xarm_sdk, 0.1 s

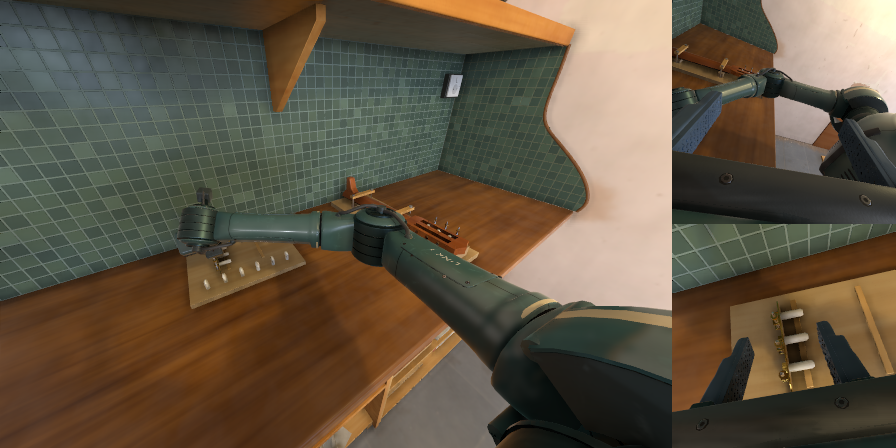R 657 40 85, 75 6 -65, 10 -99 2, 60. L 347 165 381, 3 -99 -13, -98 -5 19, 110. Base. Head -26 32. Camera 110 -39 427, 76 -37 -53, -44 -90 0
right.set_servo_cartesian([656.9, 40.0, 84.9, 178.4, -49.1, 7.0])
right.set_gripper_position(465)
left.set_servo_cartesian([347.1, 164.6, 381.1, 125.1, -76.7, -32.9])
left.set_gripper_position(850)
base.move(0.0, 0.0, 0.0)
head.move(-26.0, 32.0)

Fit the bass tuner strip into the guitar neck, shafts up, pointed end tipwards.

right.set_servo_cartesian([660.8, 51.7, 83.6, 178.5, -49.3, 7.0])
left.set_servo_cartesian([346.7, 164.0, 381.0, 125.1, -76.7, -32.9])
